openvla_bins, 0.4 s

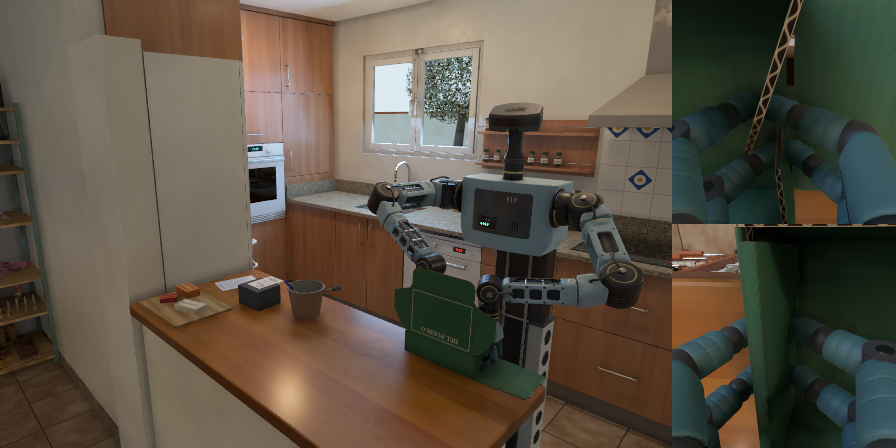R 272 337 1401, -4 96 28, 71 23 -67, 13, tips 19 -19 130, 19 10 128, -19 10 128, -19 -19 130. L 411 389 1260, 0 97 23, 69 17 -70, 0, tips 19 -7 123, 19 -21 129, -19 -8 128, -19 7 128. Base. Camera 1627, -1 -97 -23

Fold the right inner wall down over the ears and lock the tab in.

128 128 128 128 128 128 39 128 124 129 128 135 130 128 134 130 128 121 130 128 128 128 128 128 128 0 128 128 128 128 128 128 128 128 128 128 128 128 128 128 128
